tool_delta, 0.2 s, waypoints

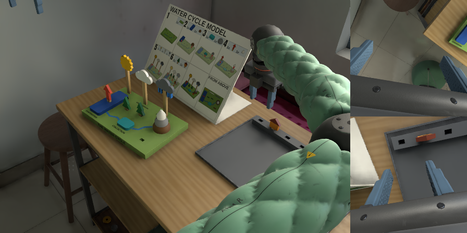R 270 638 872, 10 99 8, 65 0 -76, 54. L -486 439 1113, 0 100 0, 88 0 -47, 110. Camera 776, 0 63 78, 100 0 0

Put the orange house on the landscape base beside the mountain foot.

R526533529500501502500 L500500500500500500500
